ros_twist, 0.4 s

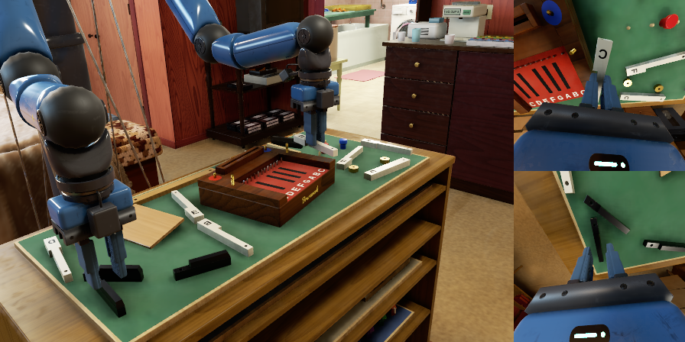R 589 -418 64, 0 0 -100, 25 97 0, 27. L 628 128 103, 1 0 -100, 44 90 0, 12. Base. Camera 1075 -720 423, -54 75 -38, 82 57 -5

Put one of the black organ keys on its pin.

right_twist: {linear: {x: 0.000, y: 0.000, z: 0.000}, angular: {x: 0.00, y: 0.00, z: 0.00}}
right_gripper: {position: 0.027}
left_twist: {linear: {x: 0.004, y: -0.128, z: 0.001}, angular: {x: 0.04, y: -0.06, z: -1.72}}
left_gripper: {position: 0.000}
cmd_vel: {linear: {x: 0.000, y: 0.000}, angular: {z: 0.000}}
